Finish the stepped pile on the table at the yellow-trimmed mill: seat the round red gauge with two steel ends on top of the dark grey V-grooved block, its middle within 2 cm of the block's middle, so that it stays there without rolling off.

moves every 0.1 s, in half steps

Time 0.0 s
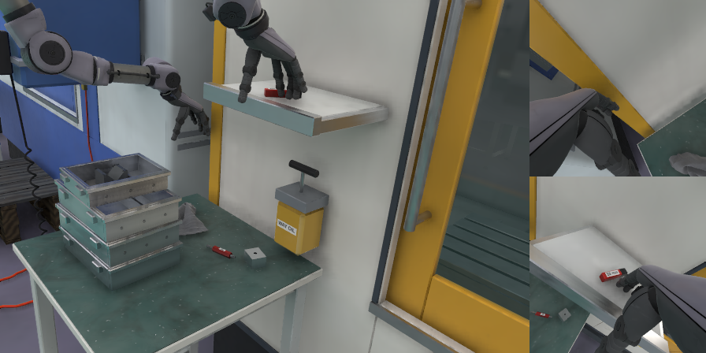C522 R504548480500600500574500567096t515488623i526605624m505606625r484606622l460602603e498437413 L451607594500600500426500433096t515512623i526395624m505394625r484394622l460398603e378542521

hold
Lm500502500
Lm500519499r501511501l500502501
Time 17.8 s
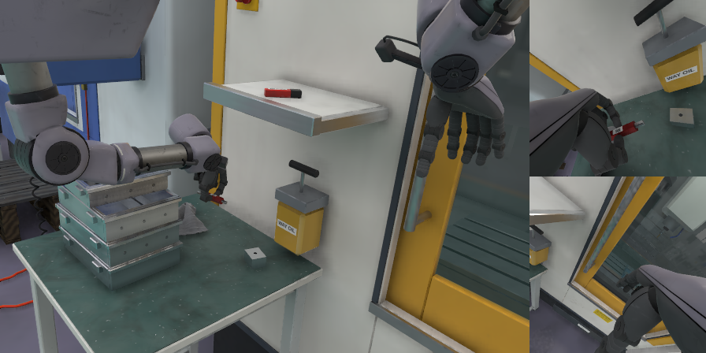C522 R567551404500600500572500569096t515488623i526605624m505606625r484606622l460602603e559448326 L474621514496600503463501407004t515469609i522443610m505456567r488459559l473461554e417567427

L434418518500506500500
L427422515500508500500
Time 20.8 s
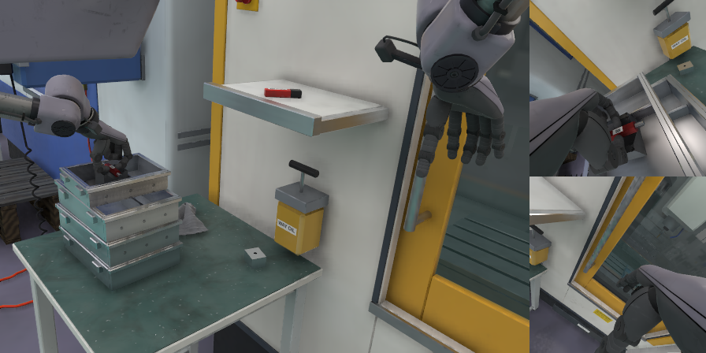C522 R567551404500600500572500569096t515488623i526605624m505606625r484606622l460602603e559448326 L416607508496600504445501417004t515469609i522443610m505456567r488459559l473461554e341539439

Li500499500
hold
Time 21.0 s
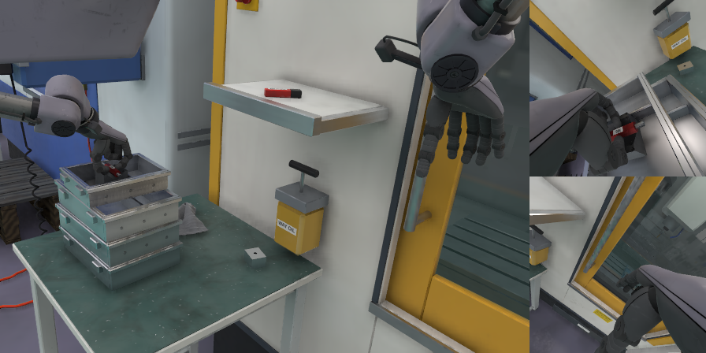C522 R567551404500600500572500569096t515488623i526605624m505606625r484606622l460602603e559448326 L416607508495600504445501417005t515470609i522443609m505456567r488459559l473461554e341539439

Lt500501500i500498500
Lt500502500i500497500
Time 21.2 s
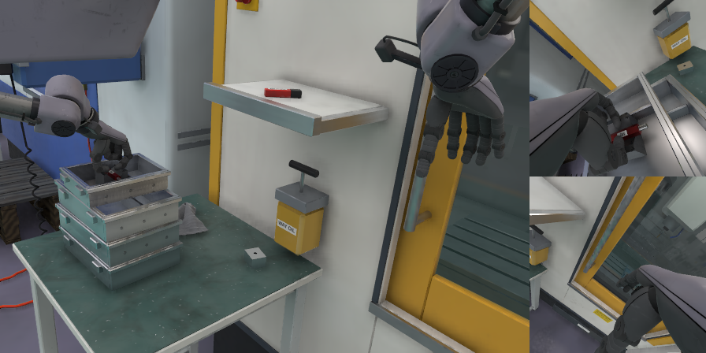C522 R567551404500600500572500569096t515488623i526605624m505606625r484606622l460602603e559448326 L416607508495600504445500417005t515470608i522443609m505456567r488459559l473461554e341539439

Lt500504500i500495500
Lt500505500
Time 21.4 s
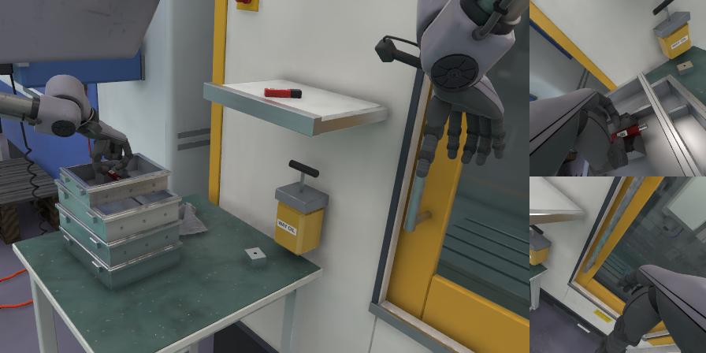C522 R567551404500600500572500569096t515488623i526605624m505606625r484606622l460602603e559448326 L416607508495600504445500417008t515471608i522440609m505456567r488459559l473461554e341539439

Li500496501
Lt500504501i500497501
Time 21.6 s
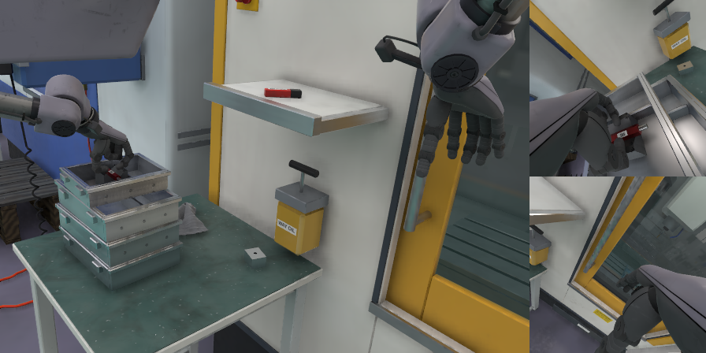C522 R567551404500600500572500569096t515488623i526605624m505606625r484606622l460602603e559448326 L416607508495600504445500417010t515473608i522439609m505456567r488459559l473461554e341539439

L500492500t500501501i500496501m500500507r500501507l500501506
L500478500i500498501
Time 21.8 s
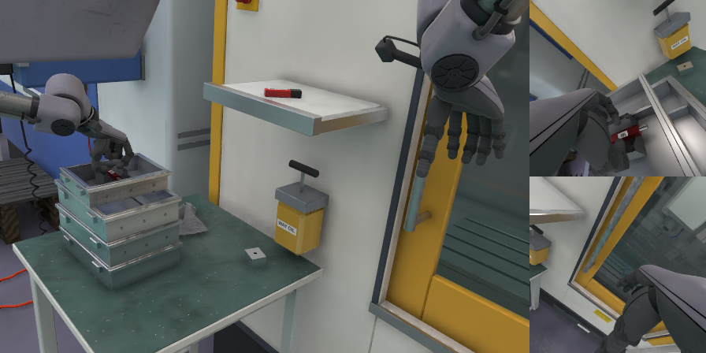C522 R567551404500600500572500569096t515488623i526605624m505606625r484606622l460602603e559448326 L416607508495600503445500417012t515474608i522438609m505457568r489459560l473462555e341538439

L506456499t500501501i500498501
L514432498t500507503i500493503l500500501
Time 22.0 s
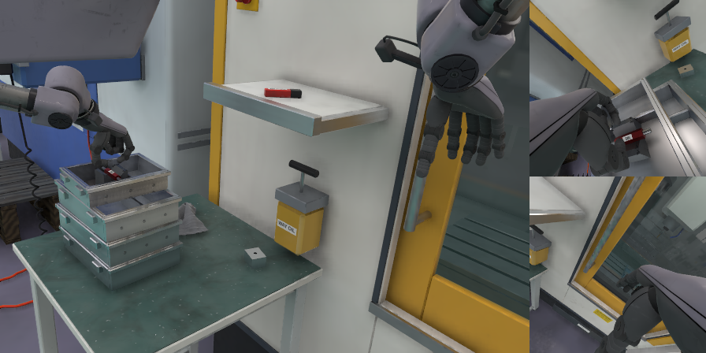C522 R567551404500600500572500569096t515488623i526605624m505606625r484606622l460602603e559448326 L417601508495600504445500417013t515474609i522436610m505457574r489460565l473462560e338534442

L530424493t500513505i501485505r500500501
L544428489t500513505i501483505
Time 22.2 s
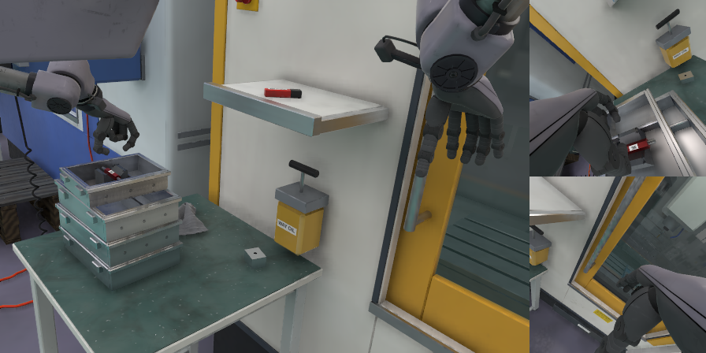C522 R567551404500600500572500569096t515488623i526605624m505606625r484606622l460602603e559448326 L420593508495600504445501417026t515483613i523426614m505456574r489460566l473462560e336529449

L551448488t500509503
L544466491
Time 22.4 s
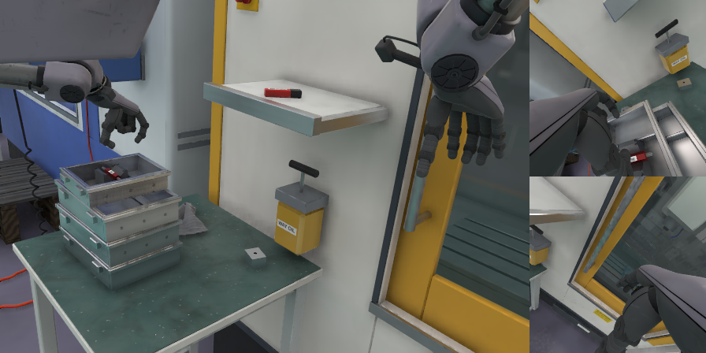C522 R567551404500600500572500569096t515488623i526605624m505606625r484606622l460602603e559448326 L425588506496600504445501417036t515488614i524419616m505456574r489460566l473462560e339534448

L527482494
hold
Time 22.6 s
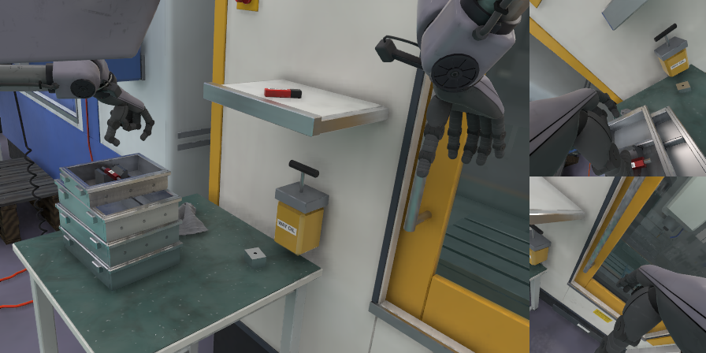C522 R567551404500600500572500569096t515488623i526605624m505606625r484606622l460602603e559448326 L427586506495600504445500417037t515489614i524418616m505456574r489460566l473462560e344540444

L502498498
hold
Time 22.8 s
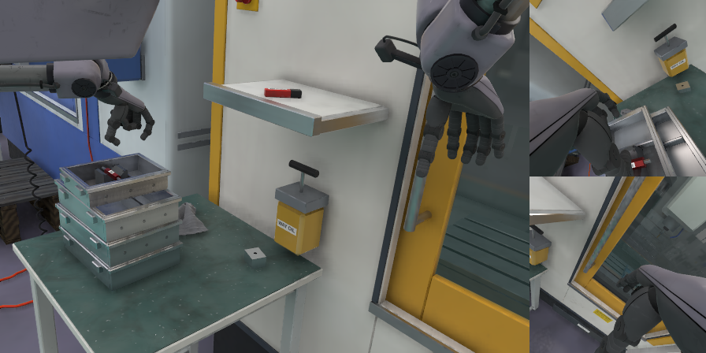C522 R567551404500600500572500569096t515488623i526605624m505606625r484606622l460602603e559448326 L428586506495600504445500417037t515489614i524418616m505456574r489460566l473462560e344541444

hold
hold
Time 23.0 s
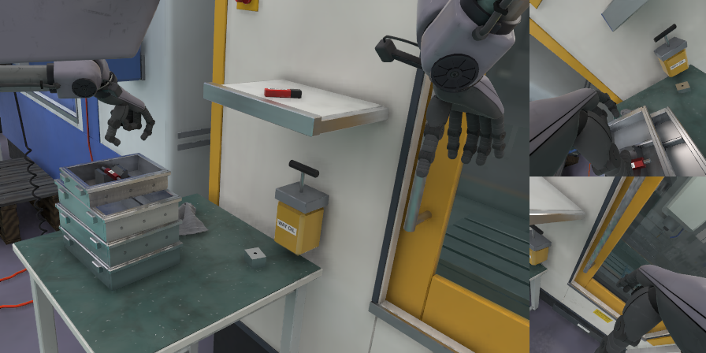C522 R567551404500600500572500569096t515488623i526605624m505606625r484606622l460602603e559448326 L428586506495600504445500417037t515489614i524418616m505456574r489460566l473462560e344541444

hold
hold
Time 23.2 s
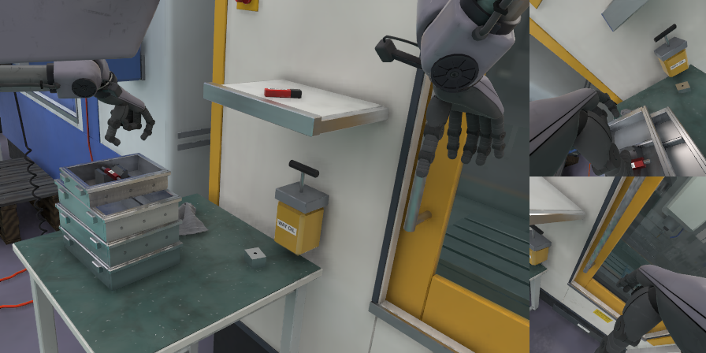C522 R567551404500600500572500569096t515488623i526605624m505606625r484606622l460602603e559448326 L428586506495600504445500417037t515489614i524418616m505456574r489460566l473462560e344541444

hold
hold
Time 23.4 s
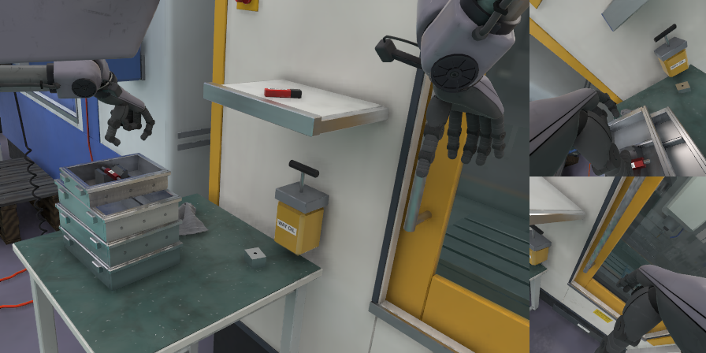C522 R567551404500600500572500569096t515488623i526605624m505606625r484606622l460602603e559448326 L428586506495600504445500417037t515489614i524418616m505456574r489460566l473462560e344541444

hold
hold
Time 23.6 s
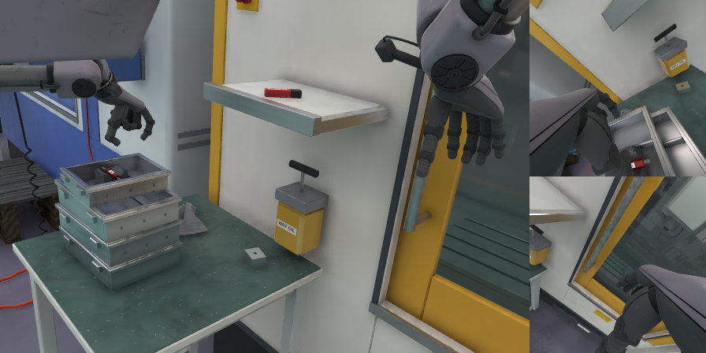C522 R567551404500600500572500569096t515488623i526605624m505606625r484606622l460602603e559448326 L428586506495600504445500417037t515489614i524418616m505456574r489460566l473462560e344541444

done
